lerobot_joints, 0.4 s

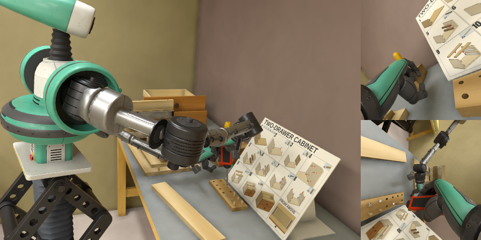R joints 72 63 -76 87 129 -63 -124, 523 -221 169, 51 31 -81, -51 86 1, 35, tips 6 17 124, 19 66 124, 5 69 124, -11 72 121, -29 66 109. L joints 44 1 -71 56 -53 -54 103, 638 -53 39, 72 2 -69, -69 -1 -72, 10, tips 17 -29 106, 18 -65 108, 7 -44 74, -10 -40 66, -21 -39 60. Torso joints 317. Base. Camera -234 -1080 646, 52 80 -30, 85 -53 5
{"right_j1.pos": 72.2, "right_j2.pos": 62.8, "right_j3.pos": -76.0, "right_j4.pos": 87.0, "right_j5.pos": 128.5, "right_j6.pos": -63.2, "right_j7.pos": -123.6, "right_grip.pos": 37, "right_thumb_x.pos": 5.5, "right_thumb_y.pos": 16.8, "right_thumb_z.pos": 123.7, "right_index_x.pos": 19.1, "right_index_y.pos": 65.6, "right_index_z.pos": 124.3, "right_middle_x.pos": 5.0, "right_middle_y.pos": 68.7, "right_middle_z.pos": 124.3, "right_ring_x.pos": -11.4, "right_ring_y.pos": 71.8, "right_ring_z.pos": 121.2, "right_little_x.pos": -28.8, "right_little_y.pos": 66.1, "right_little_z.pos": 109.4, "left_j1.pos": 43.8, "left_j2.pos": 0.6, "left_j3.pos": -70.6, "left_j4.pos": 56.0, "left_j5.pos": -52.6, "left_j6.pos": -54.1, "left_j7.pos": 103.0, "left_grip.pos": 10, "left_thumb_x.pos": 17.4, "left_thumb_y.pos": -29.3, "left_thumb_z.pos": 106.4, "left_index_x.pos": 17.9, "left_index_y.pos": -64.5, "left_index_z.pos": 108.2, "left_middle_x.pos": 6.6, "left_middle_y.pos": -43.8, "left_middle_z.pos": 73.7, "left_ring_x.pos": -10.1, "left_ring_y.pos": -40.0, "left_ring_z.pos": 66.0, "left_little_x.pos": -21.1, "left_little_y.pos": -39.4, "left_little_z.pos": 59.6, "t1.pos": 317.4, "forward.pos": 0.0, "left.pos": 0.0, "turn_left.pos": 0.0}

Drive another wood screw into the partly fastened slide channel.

{"right_j1.pos": 71.9, "right_j2.pos": 62.7, "right_j3.pos": -75.9, "right_j4.pos": 87.1, "right_j5.pos": 128.5, "right_j6.pos": -62.9, "right_j7.pos": -123.8, "right_grip.pos": 21, "right_thumb_x.pos": 10.4, "right_thumb_y.pos": 63.1, "right_thumb_z.pos": 106.7, "right_index_x.pos": 19.7, "right_index_y.pos": 43.0, "right_index_z.pos": 115.8, "right_middle_x.pos": 4.8, "right_middle_y.pos": 55.8, "right_middle_z.pos": 120.2, "right_ring_x.pos": -11.1, "right_ring_y.pos": 66.8, "right_ring_z.pos": 120.2, "right_little_x.pos": -26.7, "right_little_y.pos": 64.6, "right_little_z.pos": 109.2, "left_j1.pos": 43.8, "left_j2.pos": 0.6, "left_j3.pos": -70.6, "left_j4.pos": 56.1, "left_j5.pos": -52.6, "left_j6.pos": -54.1, "left_j7.pos": 102.9, "left_grip.pos": 11, "left_thumb_x.pos": 17.2, "left_thumb_y.pos": -28.4, "left_thumb_z.pos": 106.5, "left_index_x.pos": 17.9, "left_index_y.pos": -64.5, "left_index_z.pos": 108.2, "left_middle_x.pos": 6.6, "left_middle_y.pos": -43.9, "left_middle_z.pos": 73.8, "left_ring_x.pos": -10.2, "left_ring_y.pos": -39.9, "left_ring_z.pos": 66.0, "left_little_x.pos": -21.6, "left_little_y.pos": -39.4, "left_little_z.pos": 59.0, "t1.pos": 317.5, "forward.pos": 0.0, "left.pos": 0.1, "turn_left.pos": 0.0}
